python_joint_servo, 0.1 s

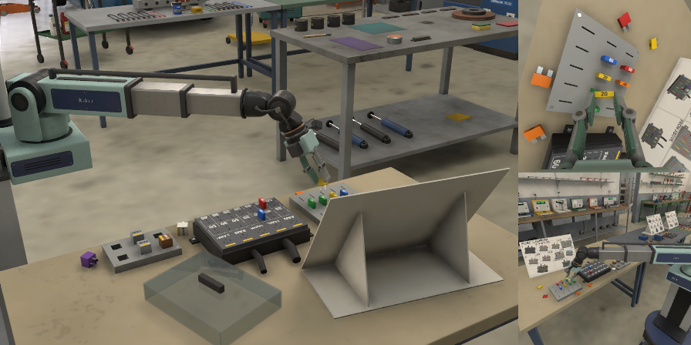R joints 43 90 138 138 -2 -62 -68, 661 -582 97, 33 -34 -88, 35 -82 45, 28. Torso joints 601. Base. Camera -210 -1816 812, 44 79 -42, 87 -49 -2
arm.servo_j([0.755, 1.578, 0.138, 0.138, -0.027, -1.084, -1.187])
arm.gripper.move(0.028)
torso.move(0.601)
base.move(0.000, 0.000, 0.000)

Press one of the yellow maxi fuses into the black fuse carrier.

arm.servo_j([0.905, 1.581, 0.122, 0.122, 0.304, -1.096, -1.207])
arm.gripper.move(0.001)
